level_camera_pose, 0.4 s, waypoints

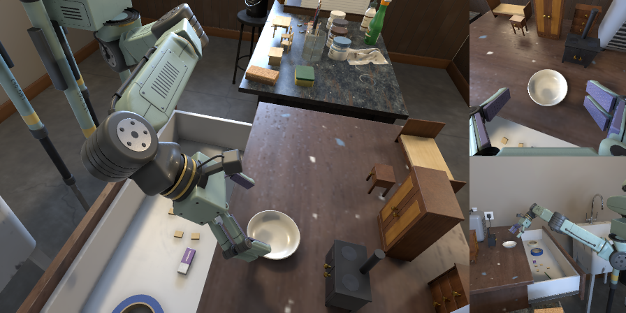R 52 403 246, 73 68 5, 6 0 -100, 120. Camera 658, 3 72 69, 100 -4 0
R513601311573568505506500400120

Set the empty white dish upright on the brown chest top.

R510597311573568505507500400120
